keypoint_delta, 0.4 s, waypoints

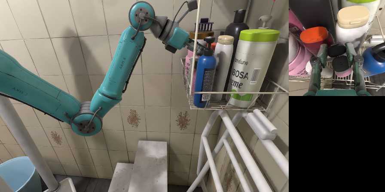R 193 130 504, 87 50 0, -5 9 -99, 38. Camera 1259, -3 49 87, 100 6 0

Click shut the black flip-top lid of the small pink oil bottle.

R486523496517459496520462514
